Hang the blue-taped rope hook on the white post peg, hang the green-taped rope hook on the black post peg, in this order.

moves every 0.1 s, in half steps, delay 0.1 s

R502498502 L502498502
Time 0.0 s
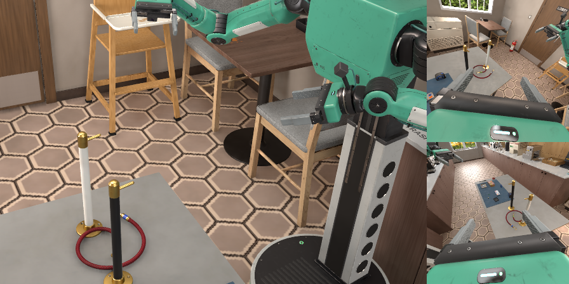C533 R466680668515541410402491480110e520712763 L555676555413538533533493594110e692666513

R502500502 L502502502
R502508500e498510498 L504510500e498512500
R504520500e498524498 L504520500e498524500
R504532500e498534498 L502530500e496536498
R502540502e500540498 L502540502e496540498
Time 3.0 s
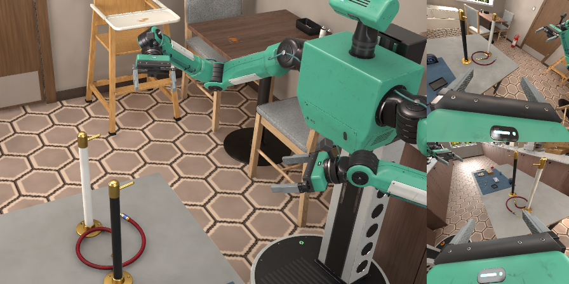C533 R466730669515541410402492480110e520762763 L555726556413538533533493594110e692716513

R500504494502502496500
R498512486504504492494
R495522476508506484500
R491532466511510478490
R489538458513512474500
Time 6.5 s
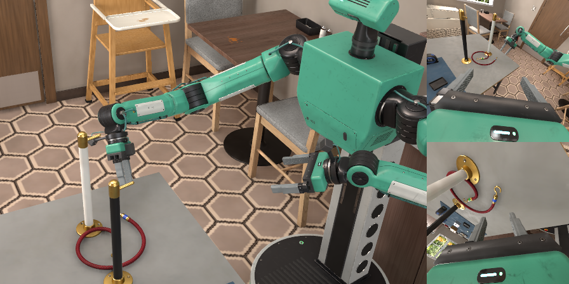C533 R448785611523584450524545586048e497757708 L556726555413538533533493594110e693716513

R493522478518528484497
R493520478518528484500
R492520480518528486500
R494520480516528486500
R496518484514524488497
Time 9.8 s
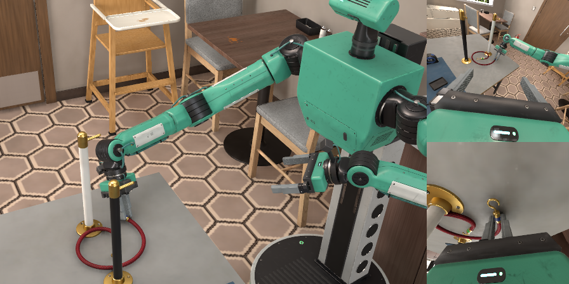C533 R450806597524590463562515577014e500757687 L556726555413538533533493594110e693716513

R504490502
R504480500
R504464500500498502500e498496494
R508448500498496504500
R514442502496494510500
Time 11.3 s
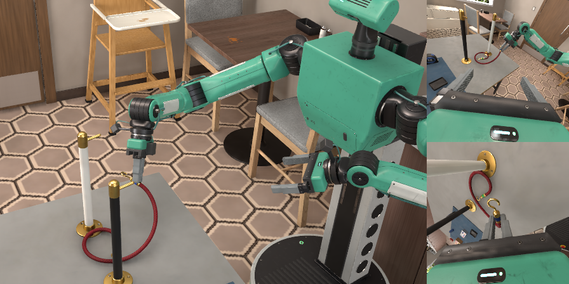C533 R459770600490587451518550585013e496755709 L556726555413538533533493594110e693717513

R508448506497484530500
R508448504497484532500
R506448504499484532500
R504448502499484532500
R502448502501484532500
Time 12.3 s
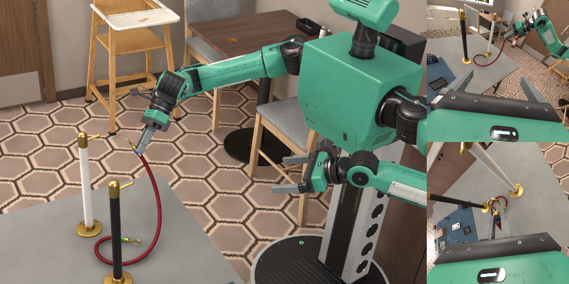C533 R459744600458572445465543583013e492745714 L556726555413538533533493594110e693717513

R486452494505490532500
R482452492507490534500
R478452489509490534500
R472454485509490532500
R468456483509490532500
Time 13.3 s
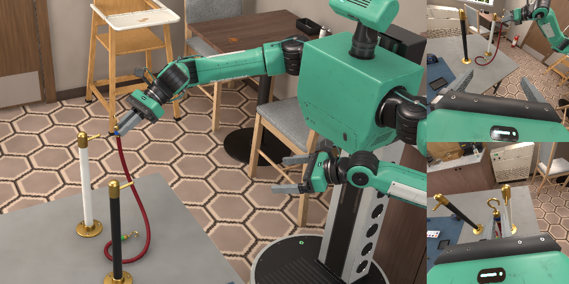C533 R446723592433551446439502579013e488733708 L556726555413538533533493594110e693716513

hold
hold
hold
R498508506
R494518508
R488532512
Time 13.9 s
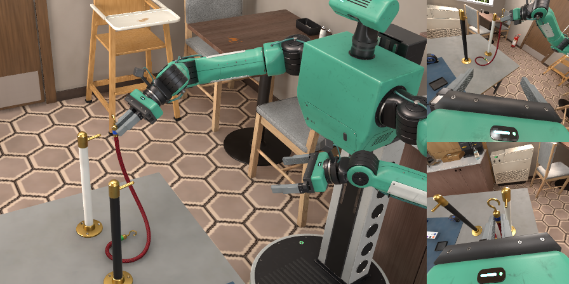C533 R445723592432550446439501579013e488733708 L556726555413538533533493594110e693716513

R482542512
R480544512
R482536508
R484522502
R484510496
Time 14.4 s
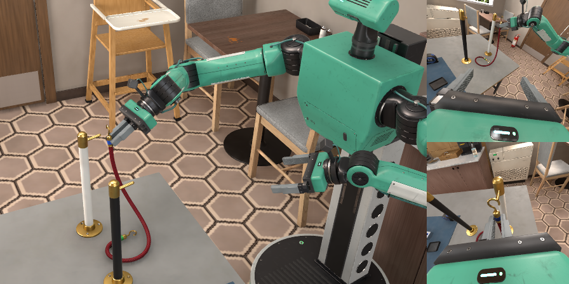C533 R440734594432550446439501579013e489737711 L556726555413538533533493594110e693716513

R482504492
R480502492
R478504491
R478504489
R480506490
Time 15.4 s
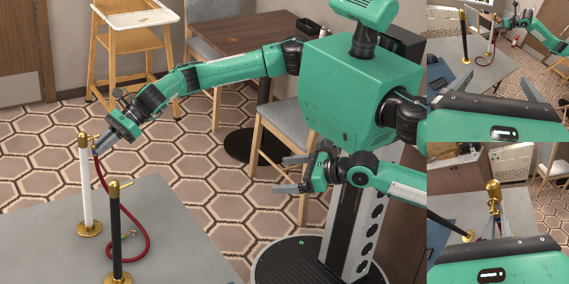C533 R430738589432550446439501579013e490738706 L556726555413538533533493594110e693716513

hold
hold
R500498502500500500537
hold
R502498502
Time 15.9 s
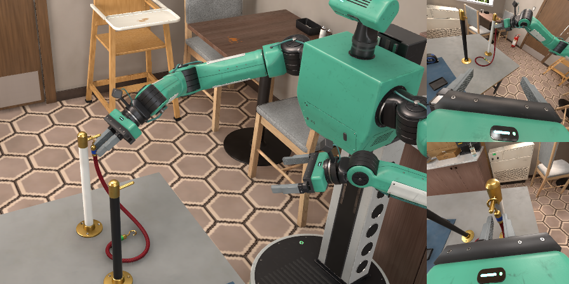C533 R430738589432550446439501579032e490738706 L556726555413538533533493594110e693716513

hold
hold
hold
R506496506
R516492512
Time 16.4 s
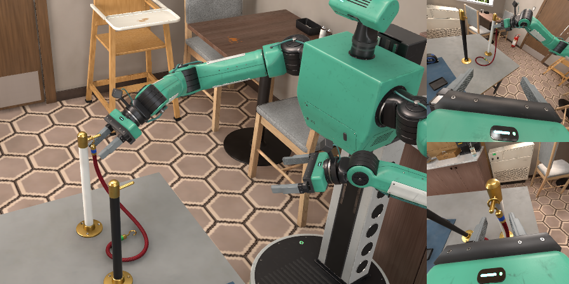C533 R430738589432550446439501579050e490738705 L556726555413538533533493594110e693716513

R531488523
R547484533
R553482537
R547482533e499492532
R532488521
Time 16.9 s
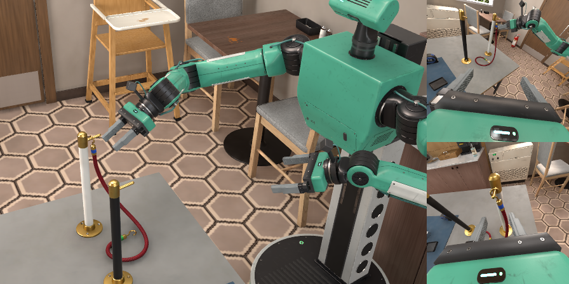C533 R441735596432550446439501579050e490739712 L556726555413538533533493594110e693716513

R514494510
hold
hold
hold
R502496510 L496504504496502500500
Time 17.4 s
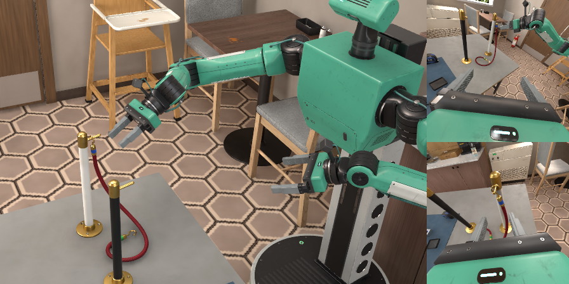C533 R443734598432550446439501579050e490738715 L555726555413538533533493594110e692716513

R502494520 L490512506490504502494
R501494536 L478524507482508502500
R501492550 L468534507476510501489
R501488562 L460540507472514501500
R500486568 L458544509468516501484
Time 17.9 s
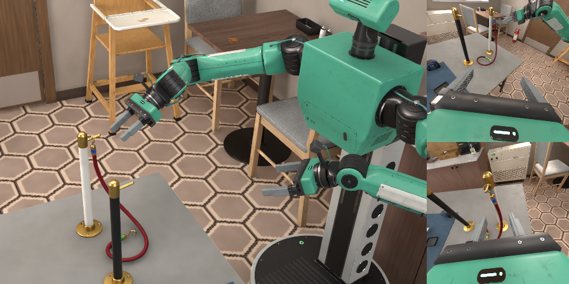C533 R443733606432550446439501579050e490737722 L550733556415542533539507592101e686719512

R500486572 L456544509468516499500
R502486570 L456544511468516499496
R502488564 L454542511468516499500
R501490554 L454540511468516499495
R501492540 L454540511468516497500e430506496
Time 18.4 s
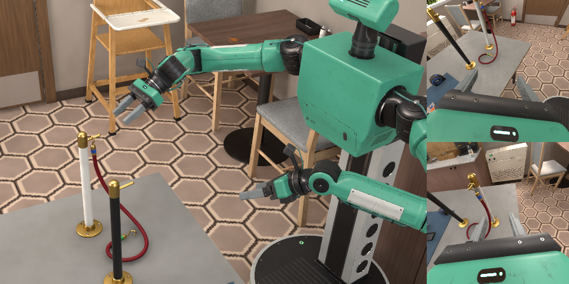C533 R443730624432550446439501579050e493734739 L537745558421552531553532579085e669725509

R501494524 L454538511468518497496
R502496510 L454536511470518497500
R502498504 L454538511470518497496
L454536511468520497500
L454536513468520497496
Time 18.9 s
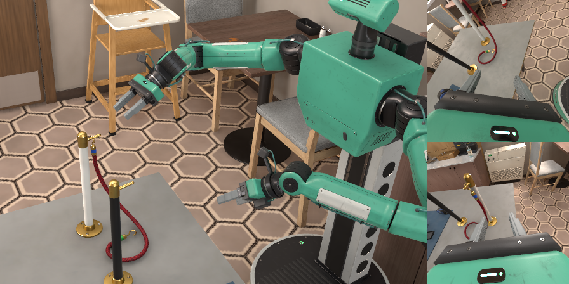C533 R443729628432550446439501579050e495733745 L524756561428563528566550556077e651726509

L452534513468520497500
L450534513468520497497
L450532511468520497500
L452532513470520497496
L450532513470520497500e429490522
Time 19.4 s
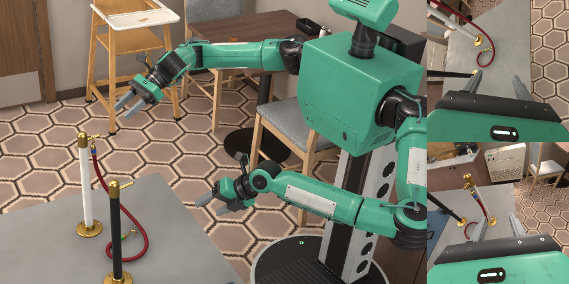C533 R443729628432550446439501579050e495733745 L509766564435573521576560525066e632726512

L450532513470520497497
L450530513468520497500
L450530513468522497496
L448530513470522497500
L446528513470520497497
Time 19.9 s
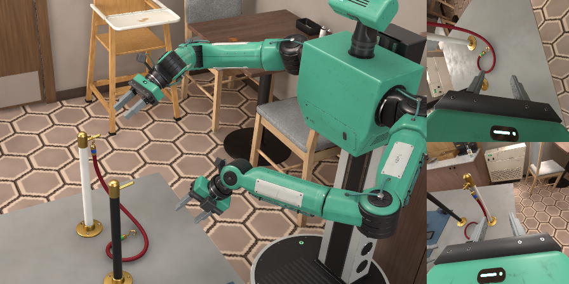C533 R443729628432550446439501579050e495733745 L493776568441580511579560489059e609724521

L446528513470520497500
L446526515470522497496
L446528515468522497500
L444526515468520497497
L444526515470520497500
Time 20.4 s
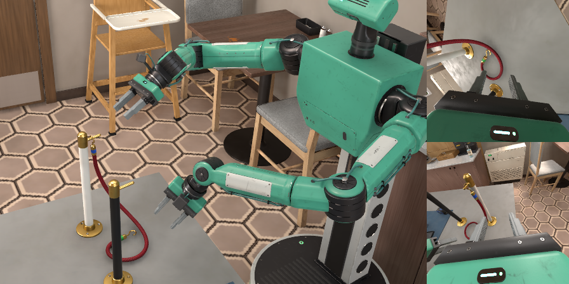C533 R443729628432550446439501579050e495733745 L479783571445584500577550460049e595723531

L442526513470522497497
L442526515468522497500
L442524515468520497497
L444522515472518497500
L450520513476516497500
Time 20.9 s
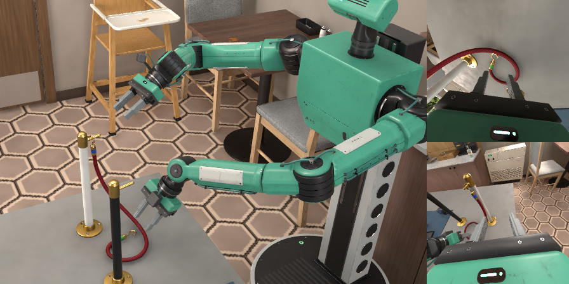C533 R443729628432550446439501579050e495733745 L462791575447584487568532434043e578723548

L466514509482512500500
L480506506488508500500
hold
L502500500498500502500
hold
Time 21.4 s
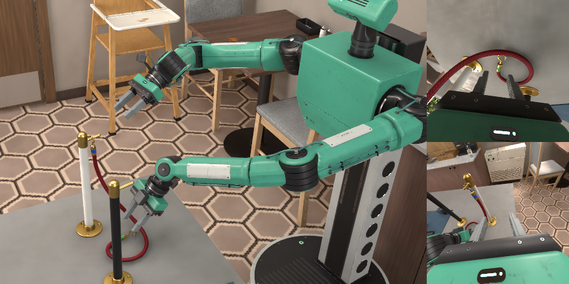C533 R443729628432550446439501579050e495733745 L455794577448583481562522425043e571725561

hold
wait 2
L504496500
R504496498 L506496500
hold
hold
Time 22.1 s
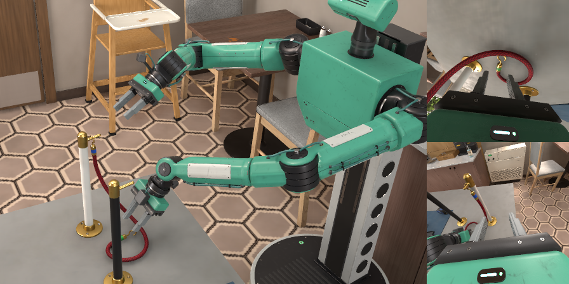C533 R443729628432550446439501579050e495733745 L455794577447583481562523425043e571725560

hold
L496506496500500500496
L486518494500502500491
L480530494
L476534491500502500500
L478530491
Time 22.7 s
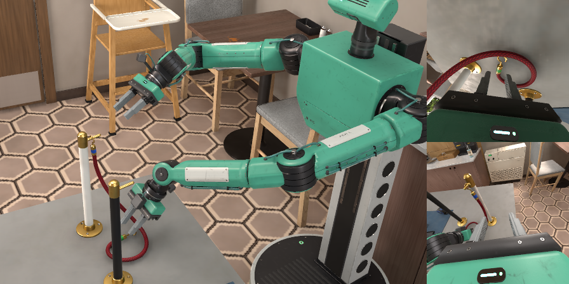C533 R443729628432550446439501579050e495733745 L452798576447583481562522425034e570728565

L484524494
L492516496
L496510496
R504498498
L504500500
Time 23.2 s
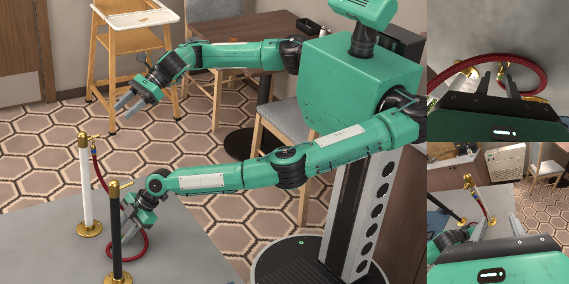C533 R443729628432550446439501579050e495733745 L448805574447583482561522424034e567734575

hold
hold
L504502496500500500488
L502502494500500500466
L502502494
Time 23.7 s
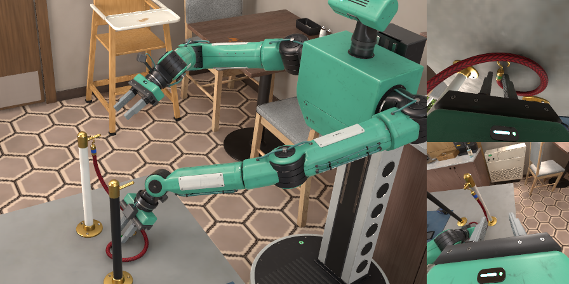C533 R443729628432550446439501579050e495733744 L447805573447583481562522424015e566734576

hold
hold
hold
hold
L506498500
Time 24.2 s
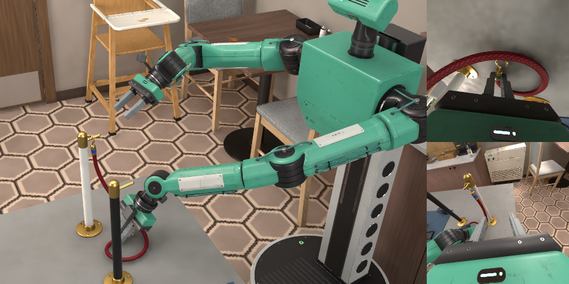C533 R443729628432550446439501579050e495733744 L447805573447583482561522424014e566734577

L506490500
L504480498
L502462496500498500500
L504452496502496500500
L508450494506488502500
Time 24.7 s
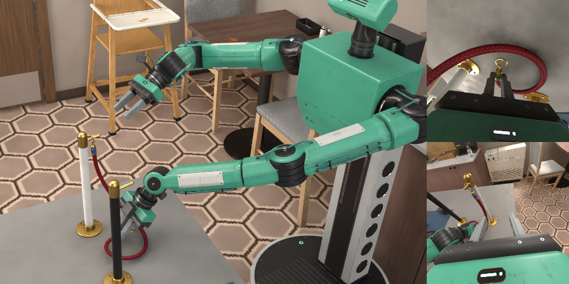C533 R443729628432550446439501579050e495733744 L447800572448583481562522425014e566732575

L512456492510482504500
L516464490512474506500
L520470490514468506500
L520472490514466506500
L520474492514466506500
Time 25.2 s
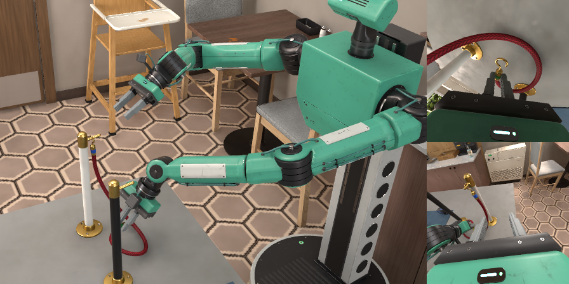C533 R443729628432550446439501579050e495733745 L450791570448583478576532443014e568725567

L520474490514468508500
L520472490514468508500
L520474488514468508500
L518474490512468510500
L518472488512466510500
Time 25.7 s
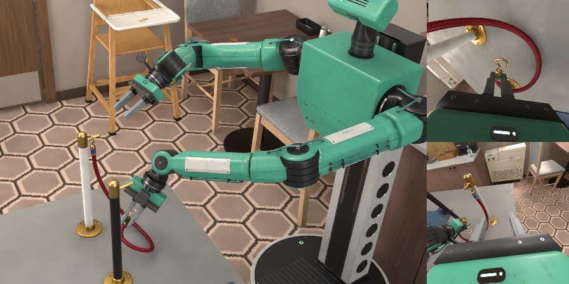C533 R443729628432550446439501579050e495733745 L455784567449581471586545476014e571720559

L518472488512466512500
L518474488512468512500
L518472488512468512500
L518472488514468514500
L516470488512468514500
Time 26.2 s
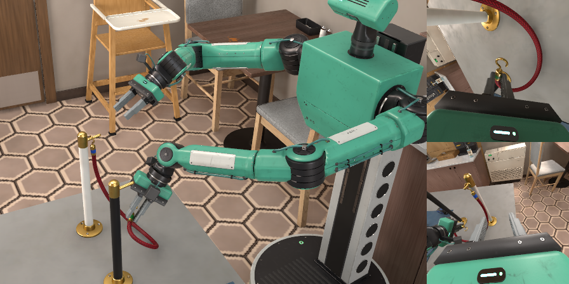C533 R443729628432550446439501579050e495733745 L458777565450579465583555506014e573718555

L516470486512470514500
L516470486512470514500
L516472486512468516500
L516470486512468516500
L516470486512470518500
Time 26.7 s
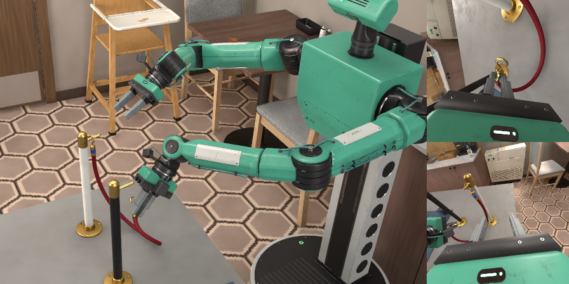C533 R443729628432550446439501579050e495733745 L462770561450576459568564535014e576715551

L514470484512470518500
L514468484512470518500
L514468484512470520500
L514468484510472520500
L514468484512472520500
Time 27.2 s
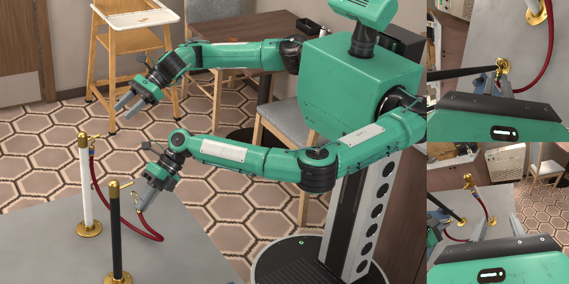C533 R443729628432550446439501579050e495733745 L465762557449572453543569558014e579714547

L514466484512472520500
L514468484512472520500
L512466482509474522500
L512466480509474522500
L512466482511474522500
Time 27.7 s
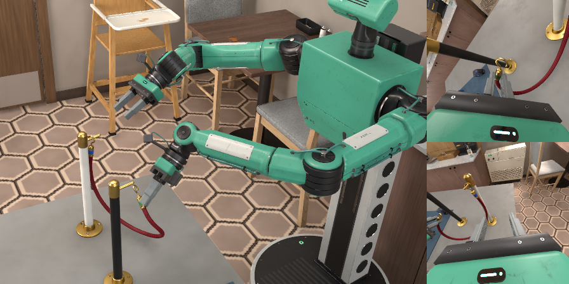C533 R443729628432550446439501579050e495733745 L468754553448567446513568572014e581713543

L510464482511474524500
L510464480511474524500
L513464478511474524500
L513462478509476524500
L511462478509476526500
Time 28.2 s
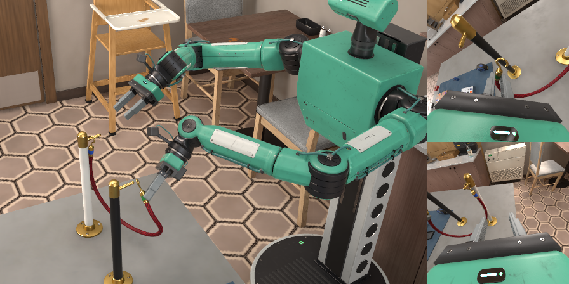C533 R443729628432550446439501579050e495733745 L471745547448561440480559578014e584713541

L509460478511476528500
L509460476511476526500
L509458474511478526500e504482494
L509456472511478528500e506474492
L509458474511480526500e508478492
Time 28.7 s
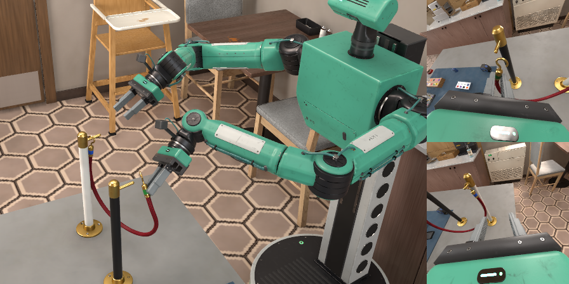C533 R443729628432550446439501579050e495733745 L472734541447554435450542575014e586711538

L509464478509482522500e502478498
Re498498498 L506474484506488516500e502478500
L504482490504492510500e502482500
L504488494
hold
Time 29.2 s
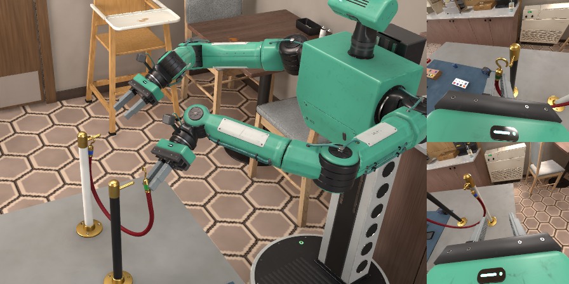C533 R443729628432550446439501579050e495732745 L473727537447550431435528571014e588705537

hold
hold
hold
hold
L502508504
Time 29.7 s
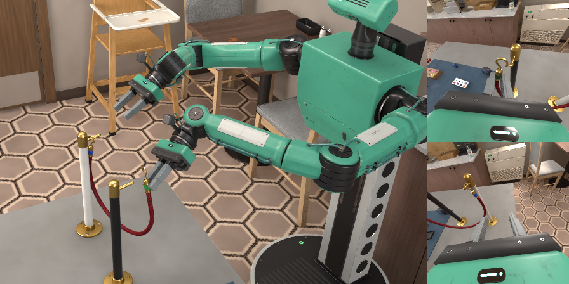C533 R443729628432550446439501579050e495732745 L473727537447550431435528571014e588705536

L498520506
L494530508
L492534508
L488524502
L486512496
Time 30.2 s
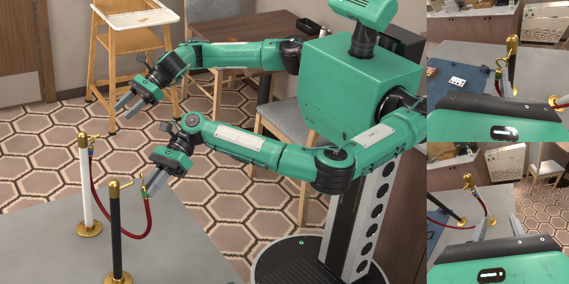C533 R443729628432550446439501579050e495732745 L471734538447550431435529570014e586708538

L486504492
L484504490
Re498502494 L480504488e486492518
L478506485e484484520
L480504486e484490520
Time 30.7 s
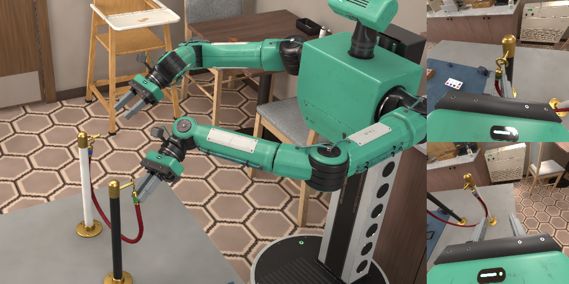C533 R443729628432550446439501579050e495732745 L465737535447550431435529571014e583708541

L484504490
L490504494
L496502496
hold
hold
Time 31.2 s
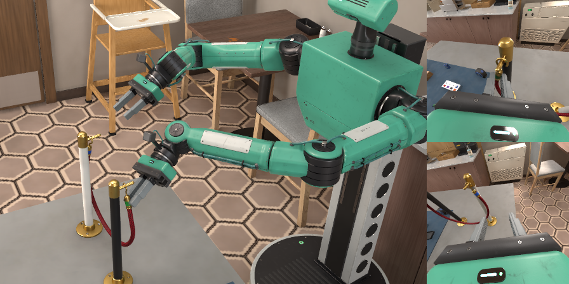C533 R443729628432550446439501579050e495732745 L461738533447550431435528571014e580707544

L504498498
hold
hold
hold
hold
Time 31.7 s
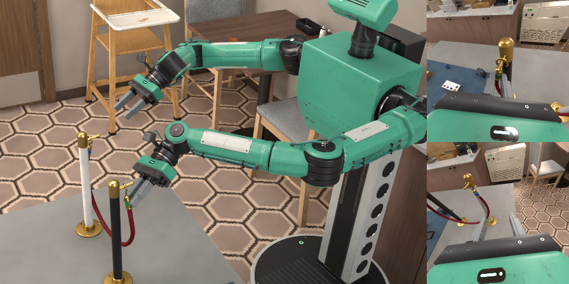C533 R443729628432550446439501579050e495732745 L461738533447550431435528571014e580707544

L504498500500500500537
hold
hold
hold
L508496504
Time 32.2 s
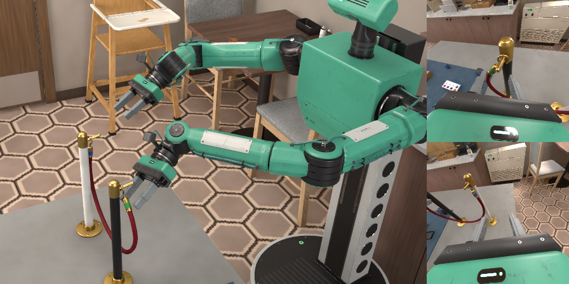C533 R443729628432550446439501579050e495732745 L462738533447550431435529571051e580707544

L516494510
L530488519
L541480531
L551474539
L561468545
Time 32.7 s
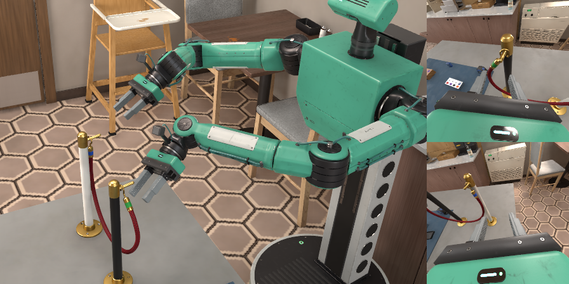C533 R443729628432550446439501579050e495732745 L468736539447549431435528571051e583706541

L565462552
L565458552
L559464545
L545472535
L527482523
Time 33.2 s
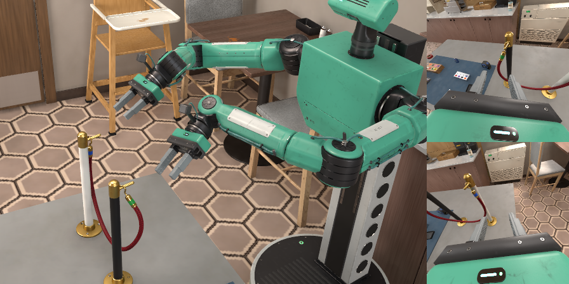C533 R443729628432550446439501579050e495732745 L484726552447549431435528571051e589700535

L514492508
hold
hold
hold
hold
